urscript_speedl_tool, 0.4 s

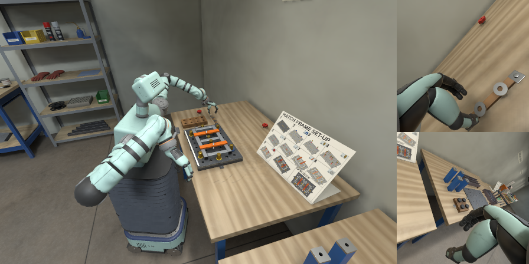R -83 522 519, 0 100 -1, 70 -1 -72, 45, tips 13 10 104, 18 68 105, 3 68 105. L 80 739 1432, 1 100 0, -96 0 -26, 39, tips 13 -14 104, 18 -65 105, 4 -66 105. Base. Camera 762, -3 54 84, 100 5 0

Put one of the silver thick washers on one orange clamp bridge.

speedl(in_tool([0.000, 0.000, 0.000, 0.00, 0.00, 0.00]), a=5) # right
rq_move(112) # right
set_thumb([0.000, 0.000, 0.000]) # right
set_index([0.000, 0.000, 0.000]) # right
set_middle([0.000, 0.000, 0.000]) # right
speedl(in_tool([0.005, 0.002, 0.049, -0.02, -0.01, 0.00]), a=5) # left
rq_move(130) # left
set_thumb([0.000, 0.000, 0.000]) # left
set_index([0.000, 0.000, 0.000]) # left
set_middle([0.000, 0.000, 0.000]) # left
set_base([0.000, 0.000, 0.000])
